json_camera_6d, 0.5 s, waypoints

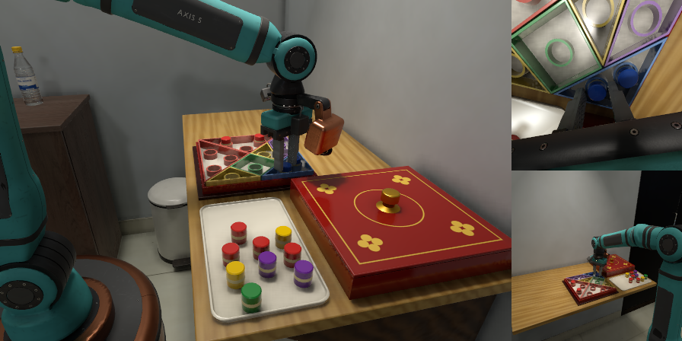R 66 -20 722, 0 88 47, 74 -32 59, 33. Camera 366, 0 -89 -46
{"arm": {"position": [0.066, -0.020, 0.722], "rotation": [-0.674, -0.342, 0.655, 0.739, -0.317, 0.595], "gripper": 0.033}}

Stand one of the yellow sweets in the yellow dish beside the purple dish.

{"arm": {"position": [0.059, -0.009, 0.643], "rotation": [-0.675, -0.339, 0.656, 0.738, -0.317, 0.596], "gripper": 0.033}}
